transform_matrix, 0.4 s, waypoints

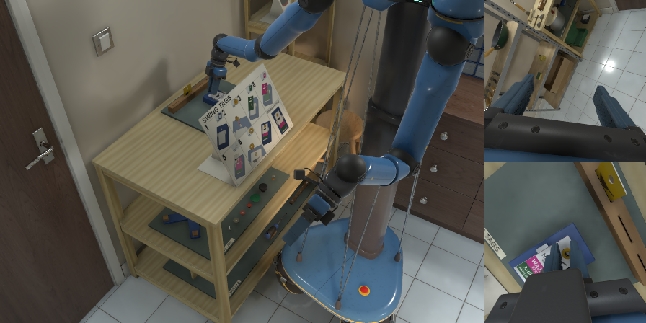R 70 -753 71, 28 -7 -96, -24 -97 0, 17. L 636 170 374, 81 -15 -57, -58 -34 -74, 94. Base. Camera 1245 651 1380, -50 -52 -69, -70 71 -4
right matrix: 0.929 -0.235 0.284 0.070 -0.225 -0.972 -0.068 -0.753 0.292 -0.001 -0.956 0.071; gripper: 0.017
left matrix: 0.086 -0.583 0.808 0.636 -0.928 -0.342 -0.148 0.170 0.363 -0.736 -0.571 0.374; gripper: 0.094
base: 0.000 0.000 0.000

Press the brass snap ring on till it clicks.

right matrix: 0.914 -0.210 0.347 0.072 -0.195 -0.978 -0.078 -0.753 0.355 0.003 -0.935 0.072
left matrix: 0.086 -0.583 0.808 0.636 -0.928 -0.342 -0.148 0.169 0.363 -0.737 -0.571 0.374
